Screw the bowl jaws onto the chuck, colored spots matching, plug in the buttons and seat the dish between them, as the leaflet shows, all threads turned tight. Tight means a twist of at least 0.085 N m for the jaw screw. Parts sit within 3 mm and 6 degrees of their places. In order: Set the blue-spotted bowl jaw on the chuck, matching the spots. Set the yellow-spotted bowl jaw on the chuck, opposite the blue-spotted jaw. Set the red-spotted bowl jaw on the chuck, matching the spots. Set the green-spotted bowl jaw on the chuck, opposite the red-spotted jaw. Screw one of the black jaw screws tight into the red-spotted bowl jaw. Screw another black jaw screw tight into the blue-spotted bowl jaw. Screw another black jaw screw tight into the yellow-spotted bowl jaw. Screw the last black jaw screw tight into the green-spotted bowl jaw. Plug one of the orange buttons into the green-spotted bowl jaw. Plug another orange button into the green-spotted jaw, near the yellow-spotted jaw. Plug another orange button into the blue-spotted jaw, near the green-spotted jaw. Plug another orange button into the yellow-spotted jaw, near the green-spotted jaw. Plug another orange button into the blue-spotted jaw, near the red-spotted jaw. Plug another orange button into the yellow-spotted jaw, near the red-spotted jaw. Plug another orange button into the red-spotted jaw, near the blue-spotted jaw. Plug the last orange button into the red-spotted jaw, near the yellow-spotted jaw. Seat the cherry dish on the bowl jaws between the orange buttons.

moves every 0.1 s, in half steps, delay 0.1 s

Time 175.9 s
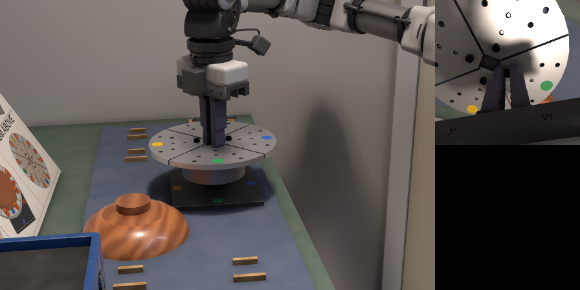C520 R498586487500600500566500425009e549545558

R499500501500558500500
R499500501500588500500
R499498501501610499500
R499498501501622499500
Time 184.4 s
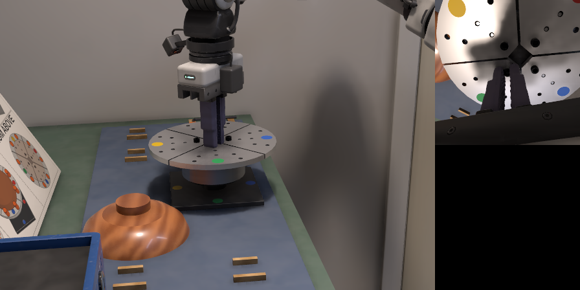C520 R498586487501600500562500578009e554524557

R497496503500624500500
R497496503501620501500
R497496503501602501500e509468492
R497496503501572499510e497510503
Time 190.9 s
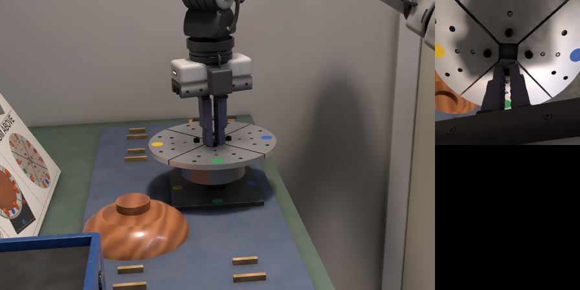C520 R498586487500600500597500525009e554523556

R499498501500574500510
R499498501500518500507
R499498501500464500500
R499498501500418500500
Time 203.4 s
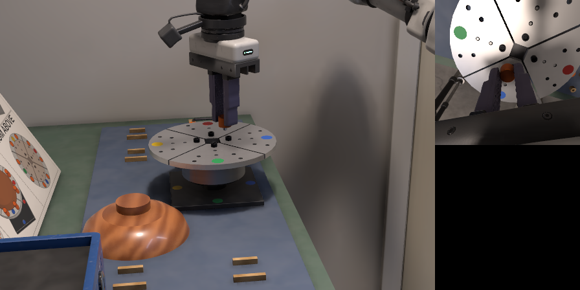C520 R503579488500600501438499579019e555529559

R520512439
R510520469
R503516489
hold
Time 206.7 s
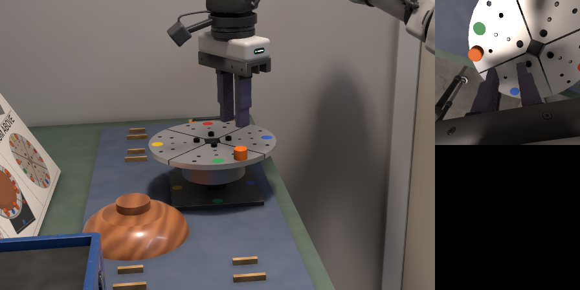C520 R505577489500600500438500579026e556529559

R483502624
R483506621
R485522617
R485546606
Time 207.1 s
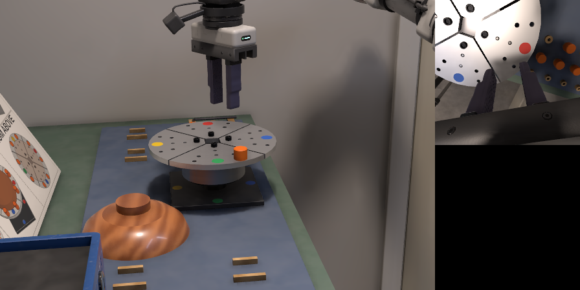C520 R502578514500600499438501579033e570534568

R489570583
R493582552
R497572527
R498552510
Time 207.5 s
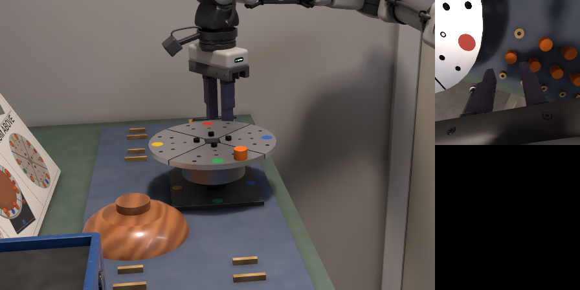C520 R500592528501600499438501579033e578542572

R499530501
hold
R500502500
hold
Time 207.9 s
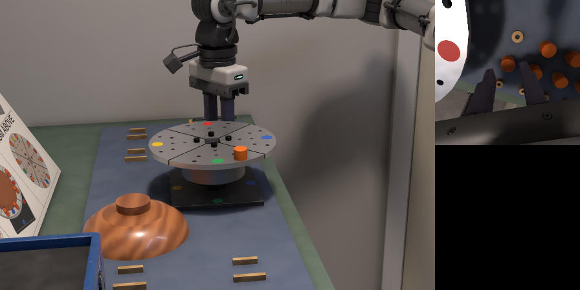C520 R500598529500600500438500579033e578546572

hold
R500508500
R500516500
R500526500
R500528500
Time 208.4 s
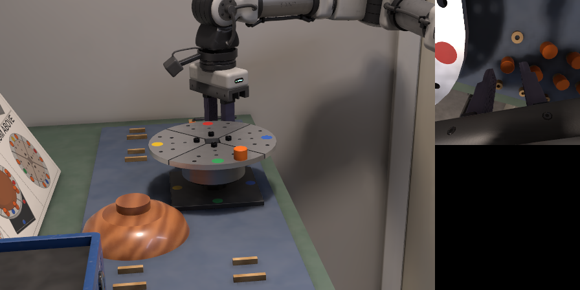C520 R500600529500600500438500579033e578546572

R500526500
R500520500
hold
hold
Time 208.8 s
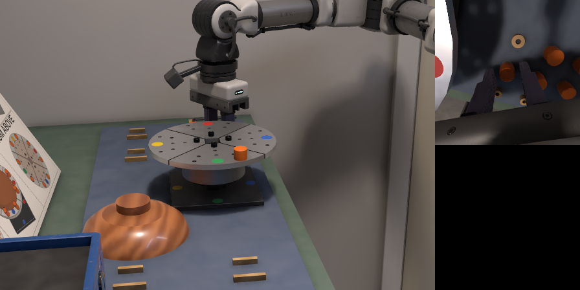C520 R500605529500600500438500579033e579549572

R500500500
R500500500500500500477
hold
hold
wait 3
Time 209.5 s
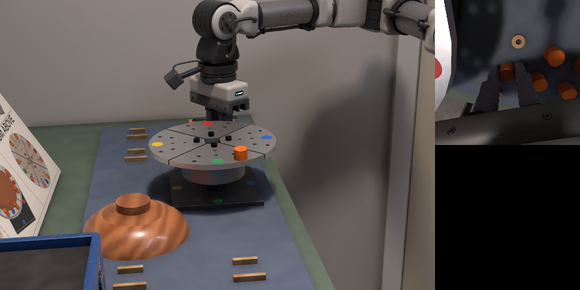C520 R500605529500600500438500579020e579549572

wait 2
R500488500e500498500
R500470500e500494500
R499440499
R497414494
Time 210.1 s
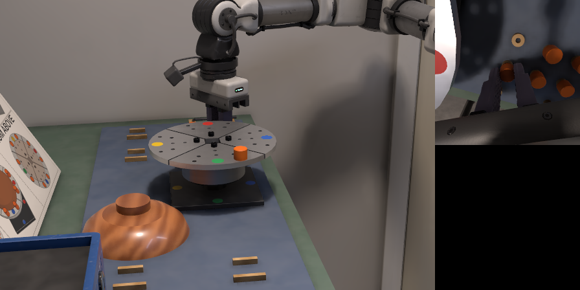C520 R500602529500600500438500579019e579549572

R496400474
R491402446
R486430410
R483464386
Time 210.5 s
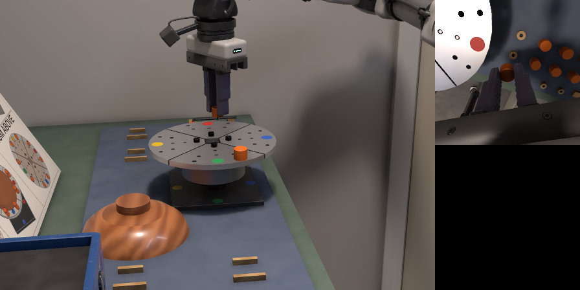C520 R499583524500600500438500579019e575539570

R480490375
R479498373
R480500372
R480500375
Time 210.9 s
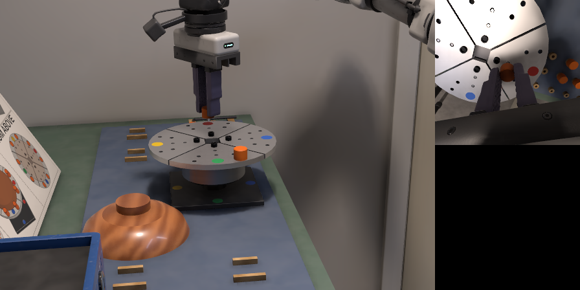C520 R495579500500600500438500579019e558533562

R481502384
R485504400
R489510434
R494518467
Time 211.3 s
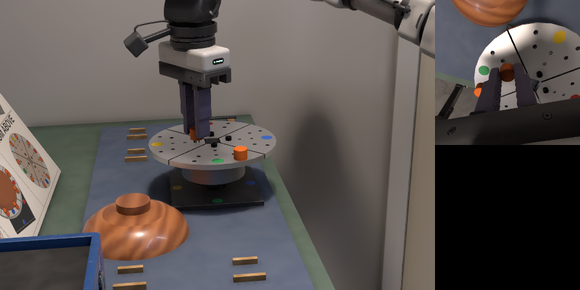C520 R491579476500600500438500579019e542529549

R498516491
hold
hold
hold
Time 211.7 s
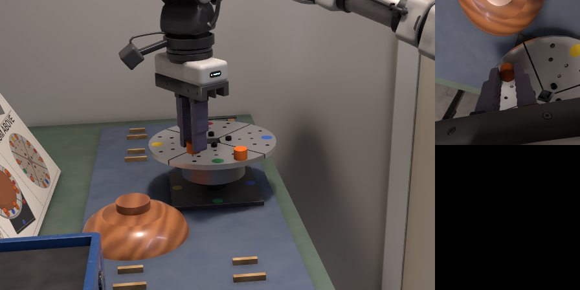C520 R490582472500600500438500579019e539530547

R500502500
R500504500
R500508500
R501510501
R501510501
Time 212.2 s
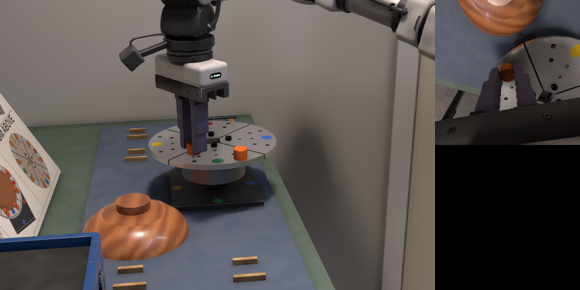C520 R490582472500600500438500579019e539531547

R500510500
R500510500
R500512500
R500508500
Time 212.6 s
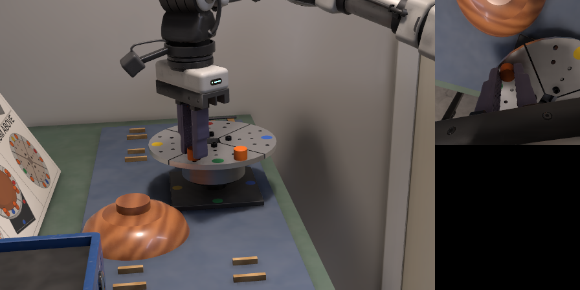C520 R491585472500600500438500579019e539532547

hold
hold
R500502500500500500510
R500502500500500500507
hold
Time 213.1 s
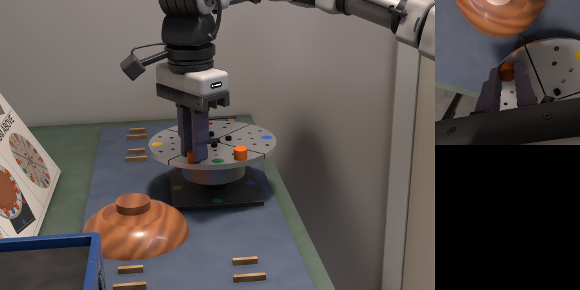C520 R491585472500600500438500579019e539532547

hold
R500494500
R500482500
R499468511
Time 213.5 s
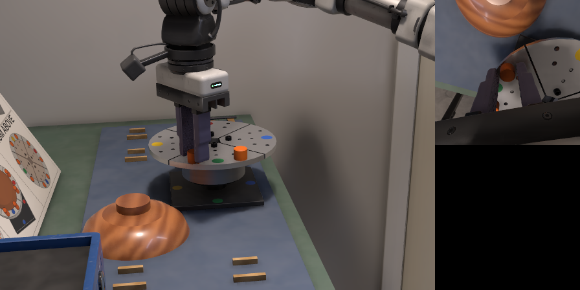C520 R491585472500600500438500579026e539532547

R500458533e519490515
R499462564500500500507
R497480595
R495494616
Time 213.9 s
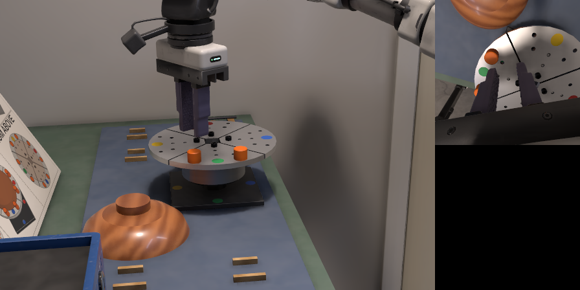C520 R490578481500600500438500579026e543530550

R496500623
R497500622
R497502622
R496502623
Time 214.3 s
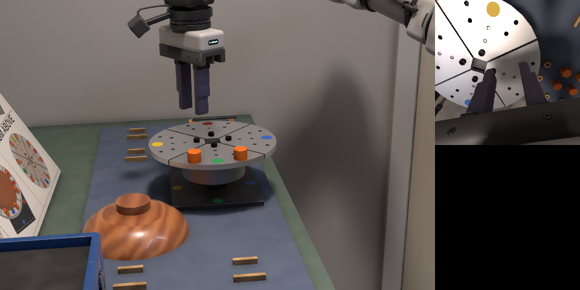C520 R490577506500600499438500579033e557532561

R496506623
R496522614
R497548603
R498570581
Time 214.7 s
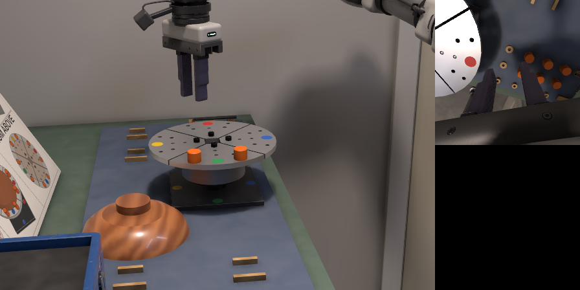C520 R489580530500600499438501579033e568536567

R499580552501500501500
R499570525e511542509
R500550508
R501530501
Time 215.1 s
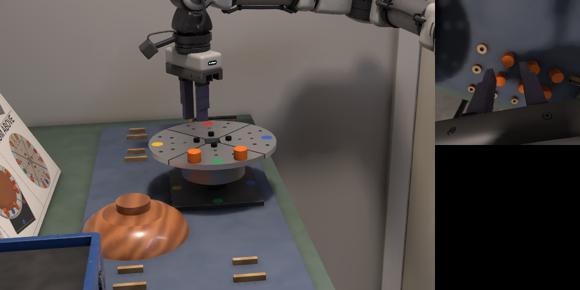C520 R489595539500600499438500579033e573544570

R500512500
hold
hold
R500508500
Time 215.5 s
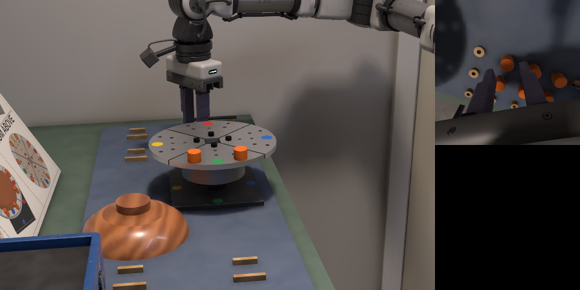C520 R489598539500600500438500579033e573546571

R500516500
R500526500
R500528500
R501526499
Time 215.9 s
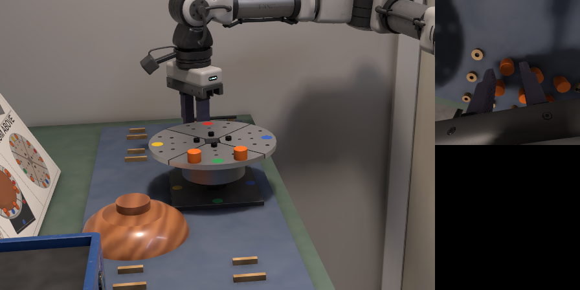C520 R489601539500600500438500579033e573548571

R500520500
R500512500
hold
hold
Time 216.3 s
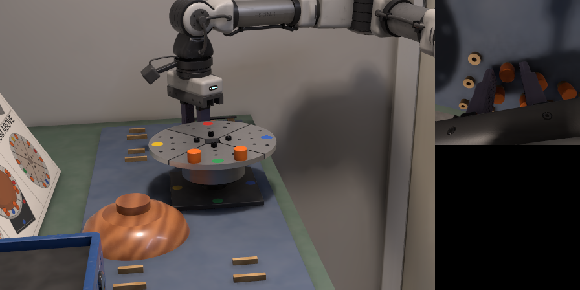C520 R489605539500600500438500579033e573550571

R500500500501500499477
hold
hold
hold
hold
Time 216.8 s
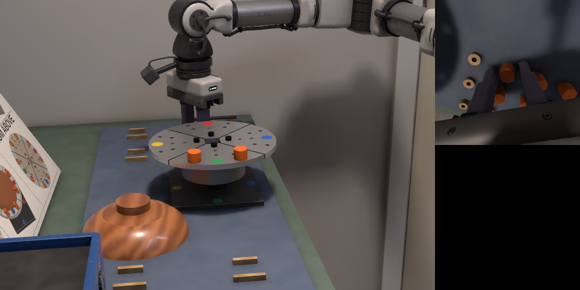C520 R489605539500600500438500579026e573550571

hold
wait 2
R500486500
R501468499
R503440494
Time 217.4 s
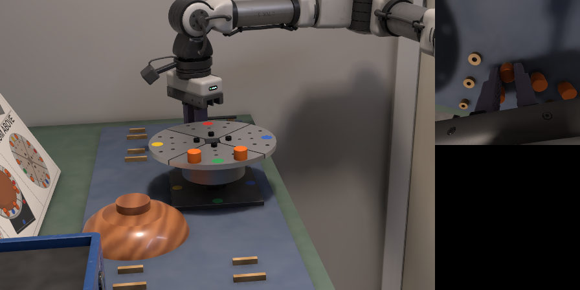C520 R489604539500600500438500579019e573549571

R506420486
R519406464
R533408438
R546430414
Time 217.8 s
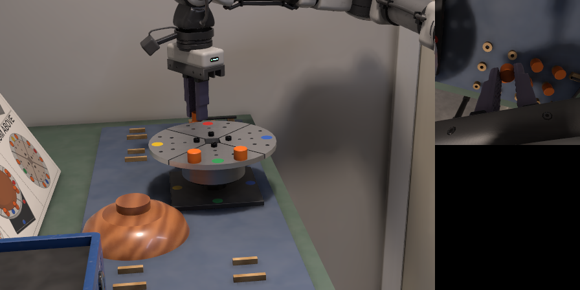C520 R491589536500600501438500579019e573541570

R554458399
R560482391
R562496387497500500500
R563500385e476494489
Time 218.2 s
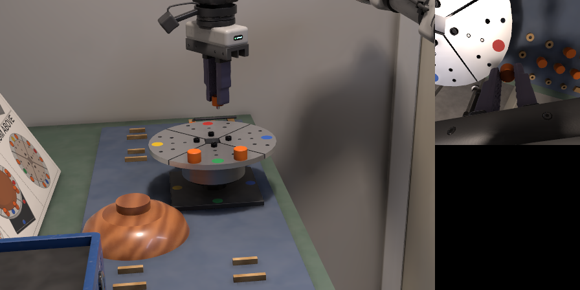C520 R501579517500600501438499579019e573534569

R563502388
R557502396499500499500
R549504412
R532514441
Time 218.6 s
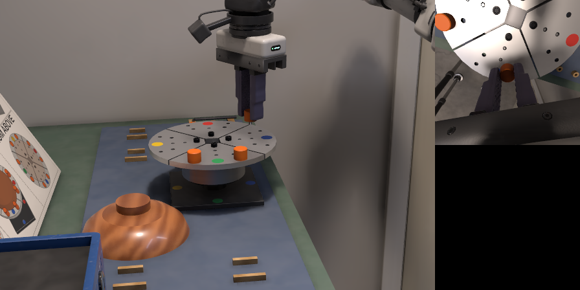C520 R513579495499600501438499579019e567531566

R516522470499500499500
R505516490
hold
hold
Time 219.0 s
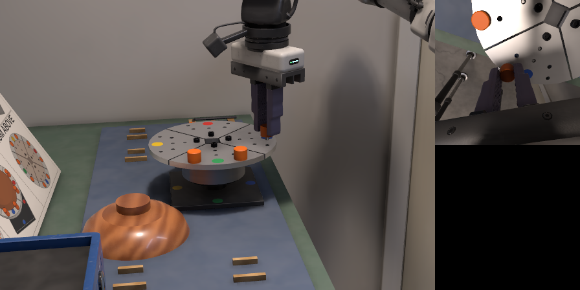C520 R518582487500600501438500579019e563531564

R500502500
R500506500
R500508500
R500510500
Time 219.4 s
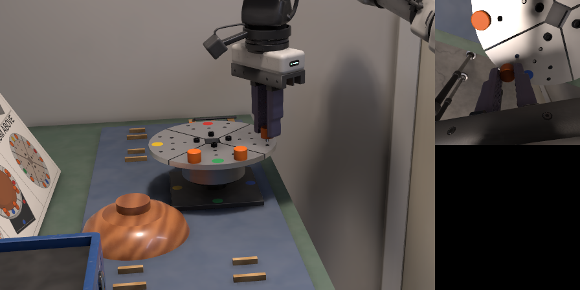C520 R518582487500600500438500579019e563531564

R500512500
R500512500
R500512500
R500510500
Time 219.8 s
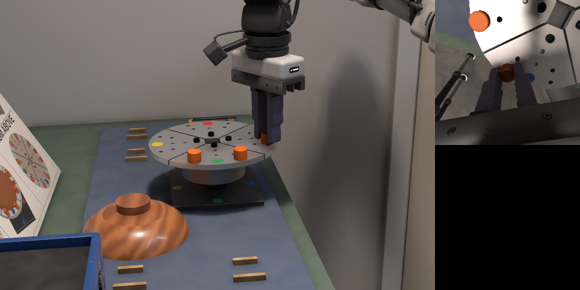C520 R518585486500600500438500579019e563532564

hold
hold
R500502500500500500510
R500502500500500500507
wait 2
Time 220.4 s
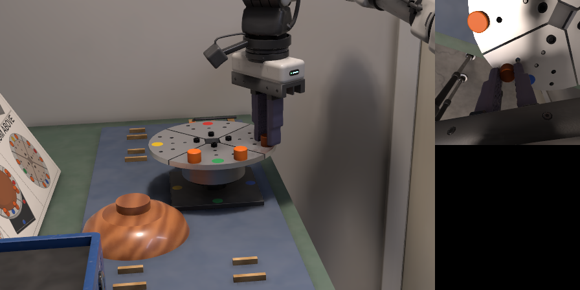C520 R518586486500600500438500579019e563532564

R500496500
R500484500
R497470511
R489458532
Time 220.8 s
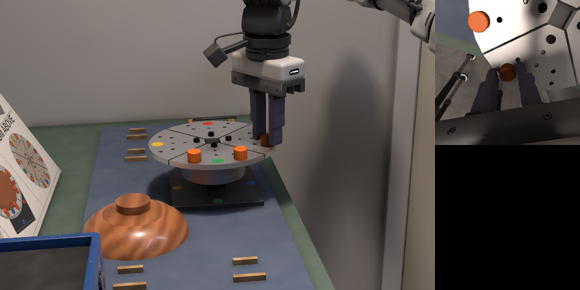C520 R518585486500600500438500579026e563532564

R479460560500500500507
R468478589
R460494610
R456500618
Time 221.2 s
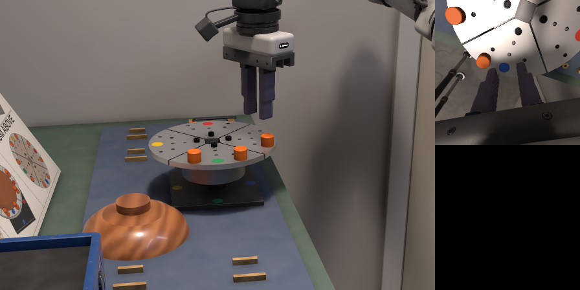C520 R514577498500600500438500579026e570531567

R458502617e547504516
R458506617e545488511
R459518613501500501500e535496509
R463542604
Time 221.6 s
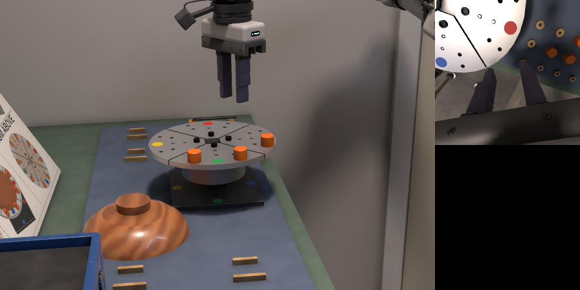C520 R505578521501600500438500579033e579533570

R469566585
R480580556
R490576528
R495556510
